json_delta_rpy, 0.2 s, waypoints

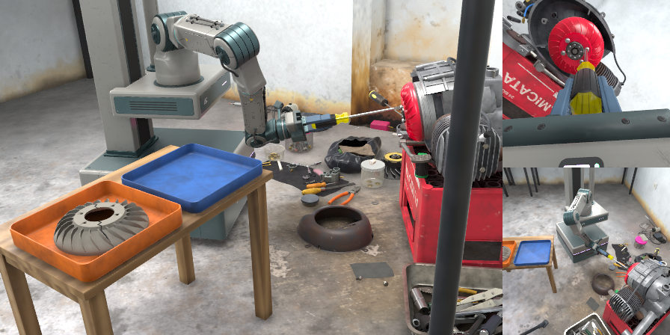R 554 -59 393, 98 14 17, -5 -63 78, 31. Base. Camera 746 -1589 952, -25 87 -42, 97 25 -6

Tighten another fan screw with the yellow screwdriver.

{"arm": {"position": {"x": 1.1, "y": -2.9, "z": 2.4}, "rotation": {"roll": 0.3, "pitch": -0.1, "yaw": -0.3}, "grip": 0.19}, "base": {"forward": 0.2, "left": 0.0, "turn_left": 0.0}}
